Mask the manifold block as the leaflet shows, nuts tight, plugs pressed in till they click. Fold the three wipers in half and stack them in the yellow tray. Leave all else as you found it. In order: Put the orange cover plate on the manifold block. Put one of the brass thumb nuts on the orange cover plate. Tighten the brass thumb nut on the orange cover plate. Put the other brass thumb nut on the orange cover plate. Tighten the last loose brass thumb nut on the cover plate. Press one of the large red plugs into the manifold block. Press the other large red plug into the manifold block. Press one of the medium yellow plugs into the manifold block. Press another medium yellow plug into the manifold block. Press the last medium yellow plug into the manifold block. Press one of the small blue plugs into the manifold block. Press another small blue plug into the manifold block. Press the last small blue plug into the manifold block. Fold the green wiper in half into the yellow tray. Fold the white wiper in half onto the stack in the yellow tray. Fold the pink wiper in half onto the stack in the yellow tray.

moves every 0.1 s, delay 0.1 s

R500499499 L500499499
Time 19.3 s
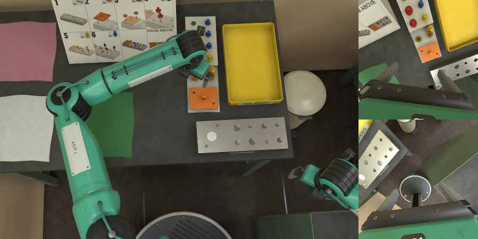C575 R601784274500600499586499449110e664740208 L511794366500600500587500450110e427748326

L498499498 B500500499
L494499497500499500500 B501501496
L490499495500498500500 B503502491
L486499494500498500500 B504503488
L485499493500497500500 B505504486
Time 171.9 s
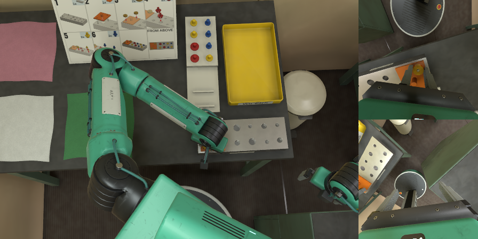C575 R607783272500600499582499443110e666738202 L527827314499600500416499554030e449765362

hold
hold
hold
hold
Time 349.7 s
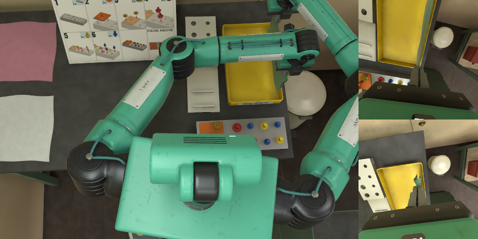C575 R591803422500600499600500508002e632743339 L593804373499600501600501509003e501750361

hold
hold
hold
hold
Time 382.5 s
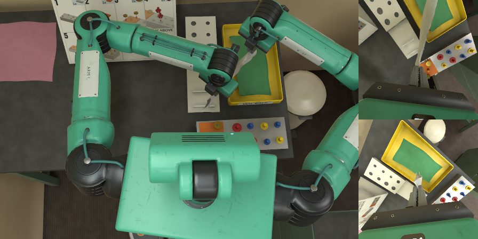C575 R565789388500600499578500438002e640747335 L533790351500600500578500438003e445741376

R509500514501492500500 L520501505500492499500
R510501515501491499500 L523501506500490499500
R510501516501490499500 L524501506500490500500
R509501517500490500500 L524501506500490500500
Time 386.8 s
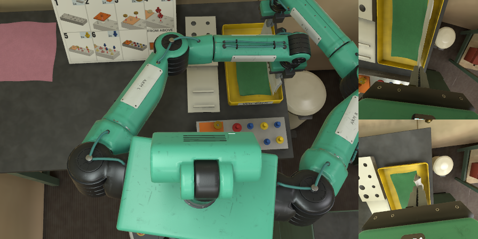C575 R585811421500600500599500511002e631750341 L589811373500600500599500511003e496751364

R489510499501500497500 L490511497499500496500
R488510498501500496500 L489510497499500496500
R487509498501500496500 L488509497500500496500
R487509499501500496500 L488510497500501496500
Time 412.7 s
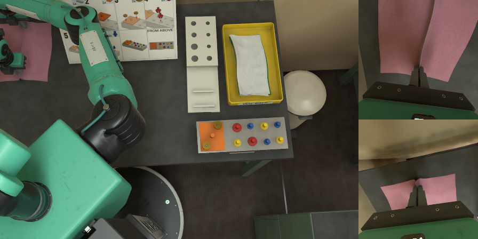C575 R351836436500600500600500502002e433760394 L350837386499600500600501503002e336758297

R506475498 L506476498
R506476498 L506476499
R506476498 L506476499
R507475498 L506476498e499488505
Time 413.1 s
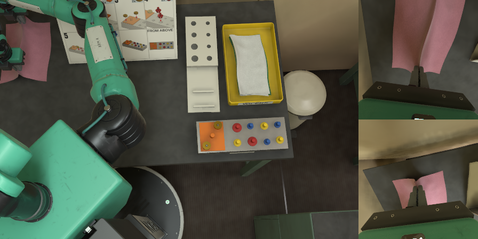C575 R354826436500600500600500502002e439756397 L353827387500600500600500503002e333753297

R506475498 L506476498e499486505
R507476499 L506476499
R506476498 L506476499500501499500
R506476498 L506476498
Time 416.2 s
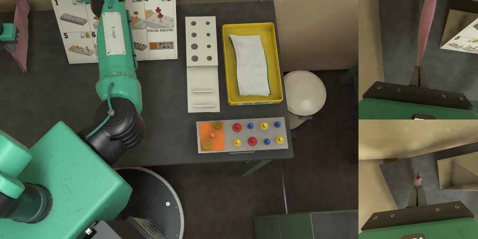C575 R367787431501600499600499501002e454740398 L366787383501600499600499501002e332733295

B460531493
B455535492
B452537491
B453537491
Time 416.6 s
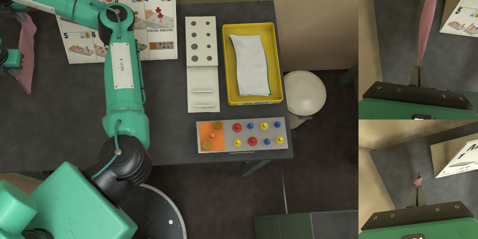C575 R375785407500600500600500499002e462739374 L373786359501600500600499499002e336733273

B456534492
B461530492
B467525494
B477517496
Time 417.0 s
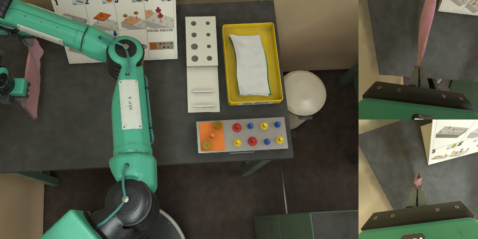C575 R383785387500600500600500497002e468740352 L379786339500600500600500497002e341733254

B488509498
B496500495
B496492485
B491484472
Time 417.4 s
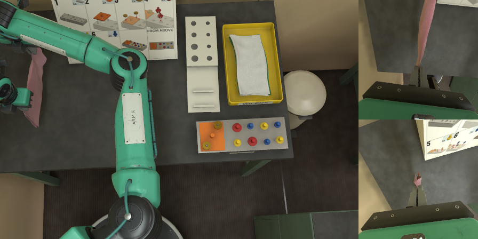C575 R388786386501600499600499494002e473740348 L383787338501600500600499494002e345733254

B485477458
L507495496500500501500 B481471447
B477467438
B475464432
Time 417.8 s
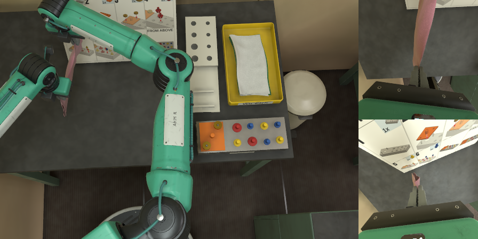C575 R434785394500600500598500479002e512739344 L422786347501600500598499479002e370732271

B474463429
B474463428
B475464431
B478467438
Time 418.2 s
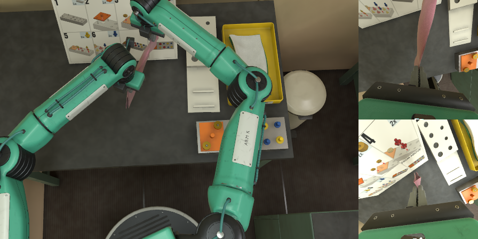C575 R497786394500600499591500458002e562740328 L475787351500600499591499459002e407733287

B481472447
B485478458
B490485471
B496493486
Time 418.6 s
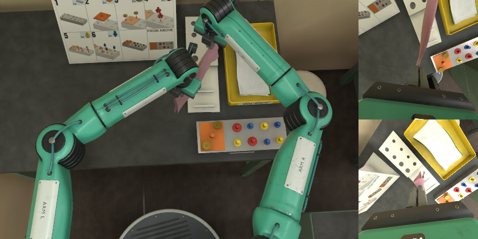C575 R535785387500600499585500447002e590740314 L508786348500600500585500447002e431733293

B502497494
B510497491
B519494484
B527490477
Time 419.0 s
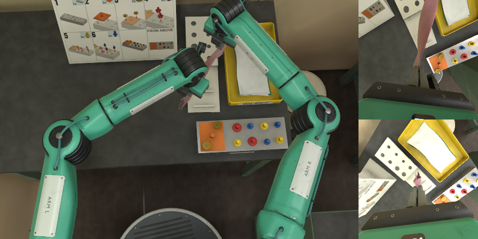C575 R541785390501600500583499444002e595740315 L512786351501600500583499444002e436733300

B534486470
B540484464
B544483459
B547482457
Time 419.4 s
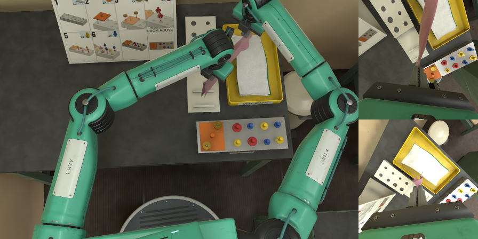C575 R566786402500600499576499435002e611740321 L534787367500600499576499436002e452733323

B549481456
B548481455
B546481457
B543482460
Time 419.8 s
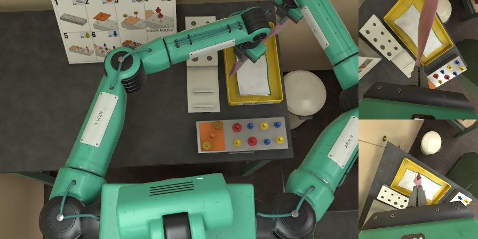C575 R598786413500600499567499426002e631740326 L561787382500600499567499426002e473733350

B538485465
B532488471
B525491478
B516494485
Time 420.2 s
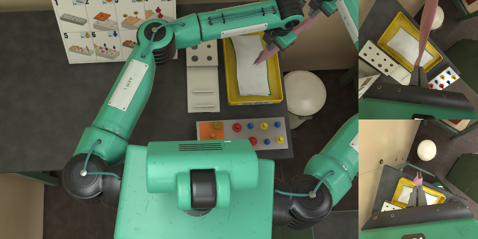C575 R620786418500600499560500420002e646739328 L580787391500600499560499420002e490733367

B507497493
hold
hold
hold
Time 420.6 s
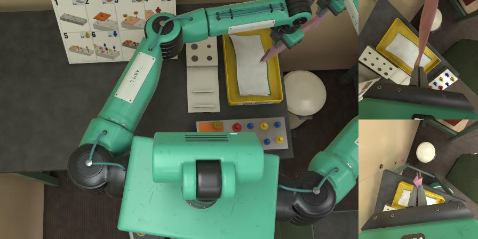C575 R622785417500600499559500419002e648739328 L583786391500600500559499419002e492733368

hold
hold
hold
hold
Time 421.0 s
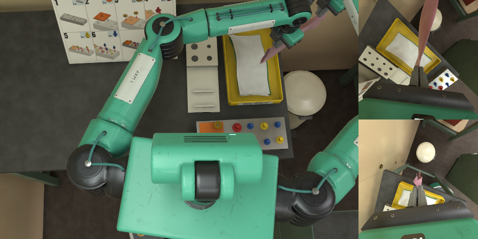C575 R623786418500600499559499419002e647740328 L583787391500600499559499419002e493733368

hold
hold
hold
hold
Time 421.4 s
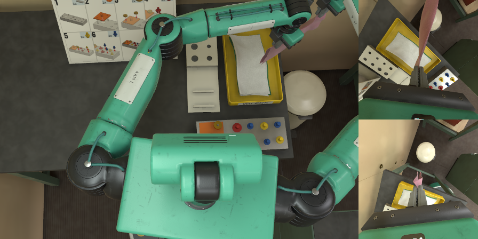C575 R623785418500600499559499419002e647740328 L583786391500600499559499419002e492733368

hold
hold
hold
hold
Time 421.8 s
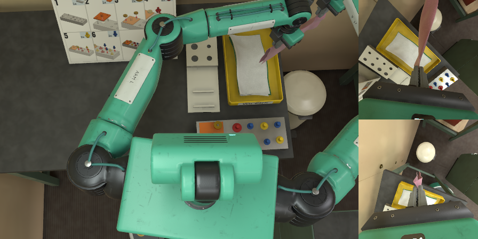C575 R623785418500600499559499419002e647740328 L583786391500600499559499419002e492733368

hold
R498499499500499500500 L499499498500499500500
R496499500500497499500 L499500496500497500500
R494500501500495499500 L498500494500495500500
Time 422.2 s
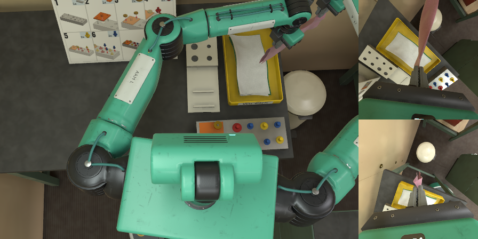C575 R622786418500600499561499420002e647740329 L583787390500600499561499421002e492733368

R492500502501494500500 L498500493500494500500
R490501502501492500500 L499501492500492500500
R488501502500490500500 L499502490500490500500
R487501503500490500500 L499501490500490500500
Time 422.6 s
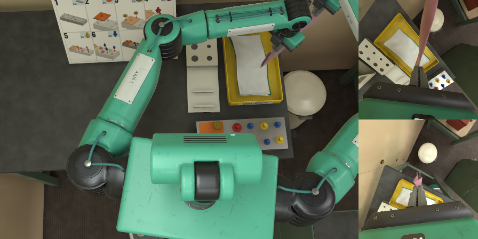C575 R618787419500600500570500428002e645740330 L583788387500600499570500429002e492734368

R488501503500490500500 L500501490500490500500
R488501502500489500500 L500501491500490500500
R487501502500489500500 L501501491500490500500
R487501502500490500500 L501501491500490500500
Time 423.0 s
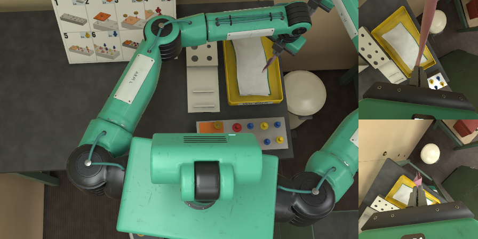C575 R613788421500600500580500441002e643740333 L584789384500600499580500440002e492735368

R487501501500490500500 L500502491500490500500
R487501501500490500500 L500502492500489500500
R486501501500490500500 L501501492500489500500
R486502500500490500500 L501501492500490500500
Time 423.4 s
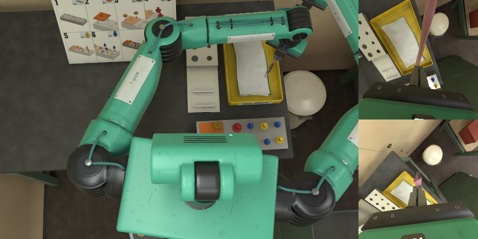C575 R608789422500600499589500453002e640740335 L584790381500600499589500454002e492737368

R487502500500489500500 L501502493501490500500e503501498
R487501500500489500500 L501502493501490500500e503498499
R486501500501490500500 L502501493500490499500e504500499
R485501499501490500500 L502501494500490499500e504504498
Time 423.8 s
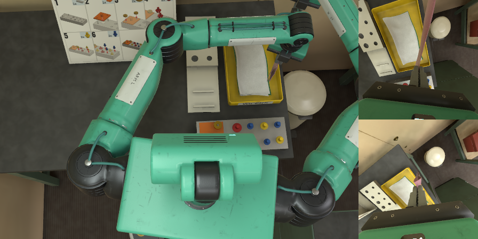C575 R603790422500600500595500468002e638741336 L586791378500600500595500468002e493737368

R485500499500490500500 L502501494500490500500
R486502498500490500500 L502502493500490500500
R486502498500490500500 L502501494500489500500
R486501498500490500500 L503501495500490500500
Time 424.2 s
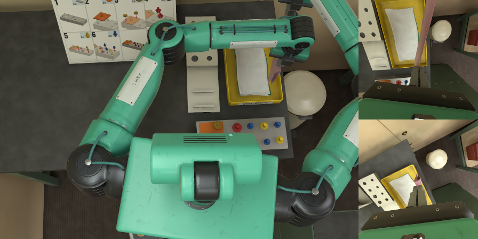C575 R597791422500600500599500483002e636742338 L587792376500600500599500484002e494738367

R486501499500489500500 L503502496500490500500
R487502499500489500500 L503502496500490500500
R487502498500490499500 L504502497500490500500
R487501497500490500500 L504502497500490500500
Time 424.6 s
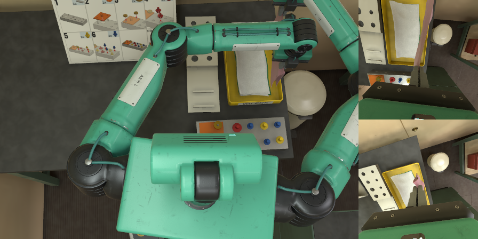C575 R591793422500600500600500499002e634742340 L589793375500600500600500499002e497739365

R488502497501491500500 L504503497500490500500
R490509497501494500500 L500509497500493500500
R491516497500496500500 L496515496
R494518498 L496518497500499499500
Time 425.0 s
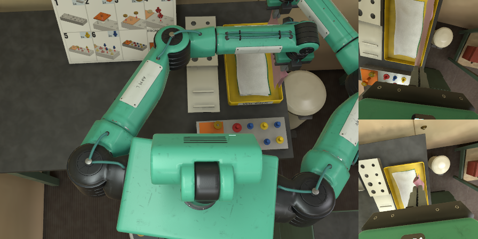C575 R587797421500600500600500510002e633744340 L590798374500600500600500509002e498742364

R497516499 L498517499e500508498
R499511499 L499511499e502504498
R499507498 L499506498e502504498
R499503498 L499503498e502502499
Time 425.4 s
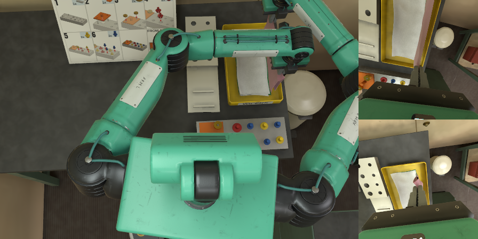C575 R587803421500600500600500510002e632746340 L590804374500600500600500510002e497745364

hold
hold
hold
hold
